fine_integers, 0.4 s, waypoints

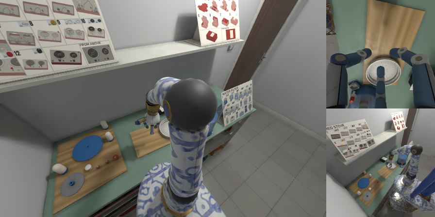R 404 -33 1057, 6 9 -99, 91 -42 2, 42, tips 0 -29 146, 25 14 147, -25 15 147. Base. Camera 12 110 1622, 63 -36 -69, -50 -87 0
40379,-3257,105708,-26046,-16711,-1602,4151,0,-2877,14648,2488,1445,14669,-2475,1459,14674,0,0,0

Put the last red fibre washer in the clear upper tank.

42042,10371,99843,-24298,-19673,-893,4154,0,-2883,14647,2493,1454,14664,-2482,1470,14670,-17,2,1
